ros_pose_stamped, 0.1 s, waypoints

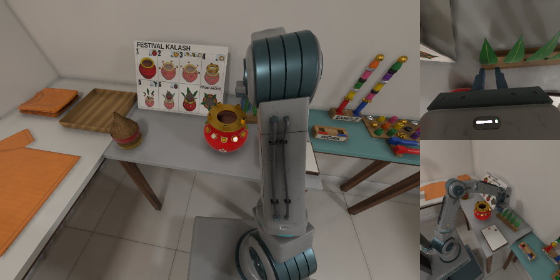R 595 35 79, 8 0 -100, 6 -100 0, 22. Base. Camera 0 155 557, 64 4 -77, 6 -100 0
pose: {position: {x: 0.5950, y: 0.0347, z: 0.0795}, orientation: {x: -0.999, y: -0.030, z: -0.042, w: 0.001}}
gripper: {position: 0.0224}
base: {forward: 0.0000, left: 0.0000, turn_left: 0.000}

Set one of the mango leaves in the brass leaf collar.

pose: {position: {x: 0.5945, y: 0.0347, z: 0.0730}, orientation: {x: -0.999, y: -0.025, z: -0.041, w: 0.001}}
